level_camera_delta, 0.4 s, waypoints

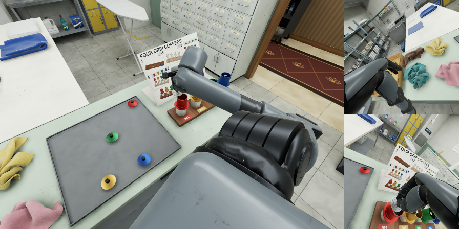R 19 442 521, -2 100 3, -24 -3 97, 0, tips 17 38 123, 24 48 123, 6 60 124, -13 42 56. L -586 296 -209, 1 100 0, 89 -1 -46, 96, tips 17 13 122, 29 -106 123, 6 -107 125, -18 -107 121. Base. Head -52 50. Camera 659, 0 77 64, 100 0 0

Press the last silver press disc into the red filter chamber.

R531520520501505499500t501509497i500498499m500495498r500500500 L500500500 B500500500
